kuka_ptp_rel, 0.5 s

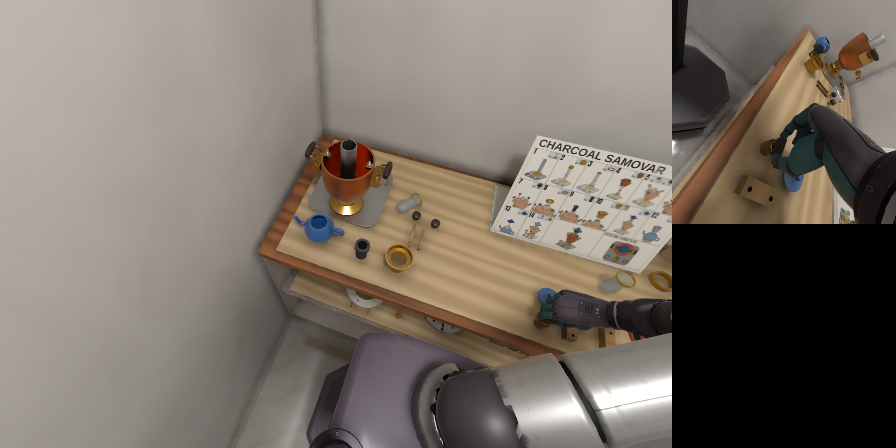R joints 58 61 9 89 23 59 -162, 377 -262 63, 14 0 -99, 0 100 0, 16, tips 15 25 125, 15 67 126, 7 44 73, -10 40 64, -21 39 58. Torso joints 748. Base. Camera 5 175 858, 48 18 -86, 35 -94 0

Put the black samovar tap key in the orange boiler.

PTP_REL {A1 0.13, A2 -3.05, A3 0.23, A4 1.24, A5 -0.15, A6 1.57, A7 1.00}
GRIP(0.1)
SET_thumb({thumb_x 0.1, thumb_y 3.7, thumb_z -1.3})
SET_index({index_x 0.9, index_y -3.8, index_z -1.6})
SET_middle({middle_x 0.1, middle_y 0.2, middle_z -4.1})
SET_ring({ring_x 0.1, ring_y -0.2, ring_z -4.2})
SET_little({little_x 0.6, little_y 0.1, little_z -2.3})
